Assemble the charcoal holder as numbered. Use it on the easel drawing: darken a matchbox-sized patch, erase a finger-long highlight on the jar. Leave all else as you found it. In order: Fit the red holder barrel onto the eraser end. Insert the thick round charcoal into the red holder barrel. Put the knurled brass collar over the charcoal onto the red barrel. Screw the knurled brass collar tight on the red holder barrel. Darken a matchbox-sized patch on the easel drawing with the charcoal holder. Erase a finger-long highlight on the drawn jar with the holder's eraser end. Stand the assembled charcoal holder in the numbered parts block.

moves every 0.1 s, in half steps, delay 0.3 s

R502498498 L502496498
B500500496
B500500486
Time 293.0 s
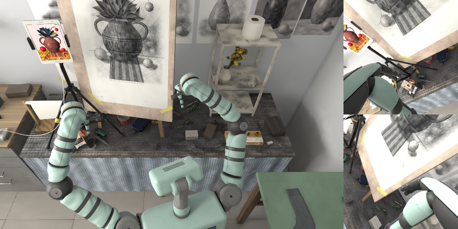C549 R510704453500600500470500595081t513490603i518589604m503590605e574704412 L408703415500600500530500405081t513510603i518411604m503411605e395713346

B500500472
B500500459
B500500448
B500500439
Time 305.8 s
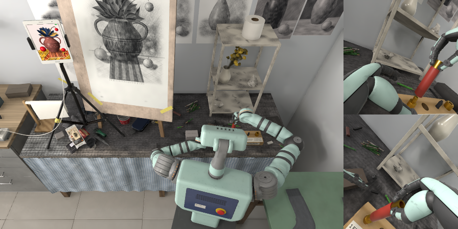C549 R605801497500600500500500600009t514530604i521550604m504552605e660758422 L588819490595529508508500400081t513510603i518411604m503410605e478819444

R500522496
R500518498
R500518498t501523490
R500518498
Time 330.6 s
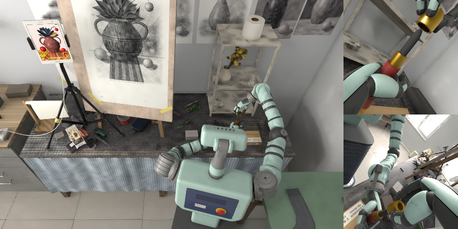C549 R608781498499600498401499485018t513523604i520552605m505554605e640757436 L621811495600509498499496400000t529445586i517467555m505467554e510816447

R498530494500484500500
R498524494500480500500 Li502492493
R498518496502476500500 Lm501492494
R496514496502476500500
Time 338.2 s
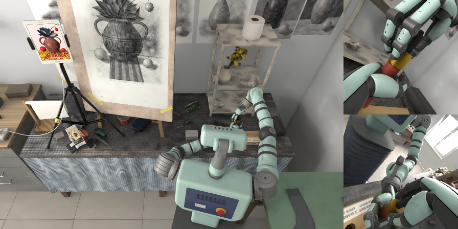C549 R609796498499600497410498457026t513520604i520559605m505558606e630760440 L621811495600509498499496400000t529445586i517467555m505467554e510816447

Rt501508498i499496499m500496498
Rt502518495i499492498m500493496
Rt502520494i499491498m500493496
Rt501518495
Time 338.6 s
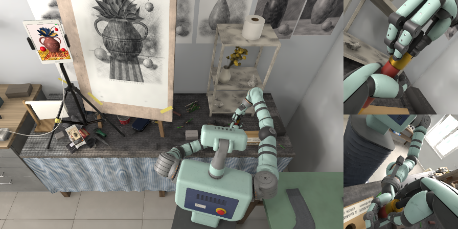C549 R609796498499600497410498457022t513520605i520556605m505553606e630760440 L621811495600509498498496400000t529445586i517467555m505467554e510816447

R498498494498514498500m500492497
R498498496498542498500
R500496496498568500500t502519494i499491497m500491496e579544464
R502496496500590500500t503521493i498490497m499490496
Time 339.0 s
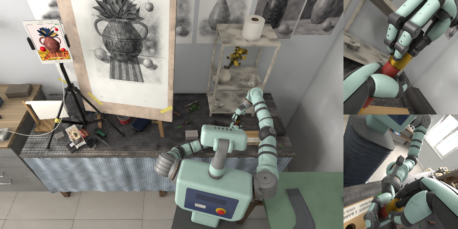C549 R609796498500600497408499461019t512522604i520555605m505553605e632760439 L621811495600509498499496400000t529445586i517467555m504467554e510816447

R502496496500602500500t504523492i498489497m499489495 Li502493493
R502496496498604502500t504524491i498488497m499488495
R500496496498606502500i498488496
R498498498500606500500
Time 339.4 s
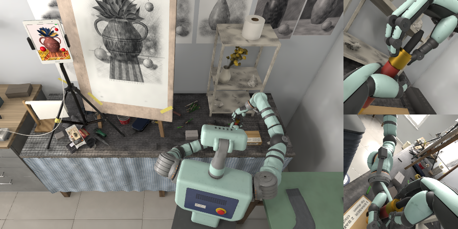C549 R609796498499600496401500513019t512523604i520555605m505553605e646767432 L622811495600509498499496400000t529445586i517467555m504467554e510816447

R498498498500606500500
R498496496498604500500e516472486
R498496496498604500500
R498496496498604500500
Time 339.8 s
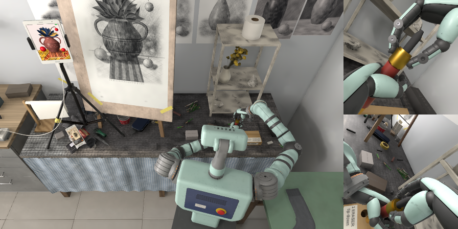C549 R609796498496600497448500586018t512523604i520555605m504553605e663767419 L622811495600509498499496400000t529445586i517467555m504467554e510816447

R496496496498604500500
R496496496498606498500
R496498496498606498500
R496496496496604498500e423436550 Li501492493
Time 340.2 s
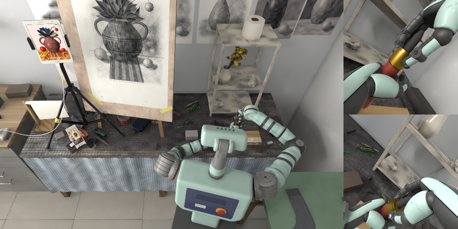C549 R609796497494600499524502597018t512523604i520555605m504553605e660758422 L621811495600509498499496400000t529445586i517467555m504467554e510816447

R496496496496600498500
R496496496498594498500
R496496496496584498500e413446530
R498494498498552498500e436458519
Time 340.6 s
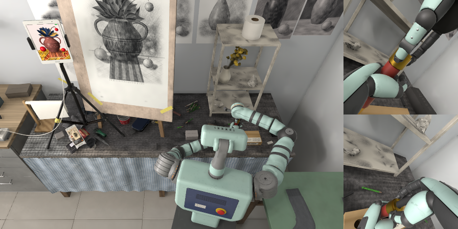C549 R609796497494600502585503552018t513523604i520555605m504553605e646746432 L621811495600509498499496400000t529445586i517467555m504467554e510816447

R498494498
R500496496500502500500
hold
hold
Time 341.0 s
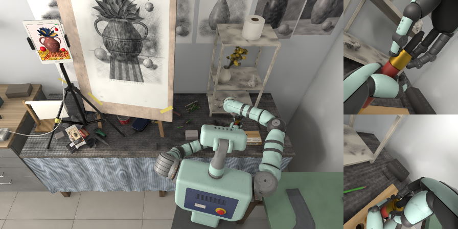C549 R609796497497600503599503514018t513523604i520555605m504553605e634737435 L621810496600509498498496400000t529445586i517467555m504467554e510816447

hold
hold
Rt501513496i499493498m500493497
Rt500501500i500499500m500499500
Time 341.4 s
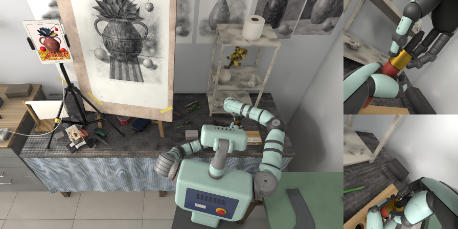C549 R609796497496600503599503514018t513523604i520555605m504553605e634737435 L621811495600509498498496400000t529445586i517467555m504467554e510816447

Rt500499500i500501500m500501500
Rt500499500i500502500m500502500
Rt500499500i500502500m500502500
Rt500498500i500503500m500503500 Lm501492495
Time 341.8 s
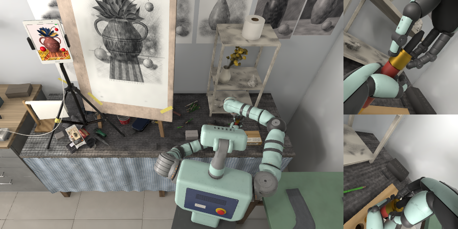C549 R609796497497600503599503514022t513521605i520556605m504554606e634737435 L621811495600509498499496400000t529445586i517467555m504467554e510816447

Rt500497500i500503500
Rt500498500i500501500
Rt500499500m500503500
Rm501502500
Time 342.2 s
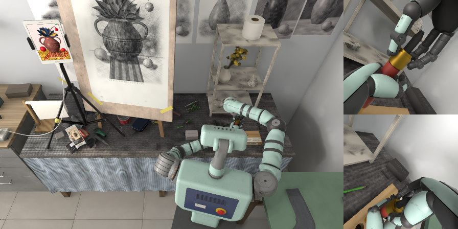C549 R609796497496600503599503514027t512519604i520560605m504557606e634737435 L621811495600509498499496400000t529445586i517467555m505467554e510816447

R498496498500488500500t500501500
R498496498502460500500
R502498498502432500500
R504498498502410500500 Li501492493
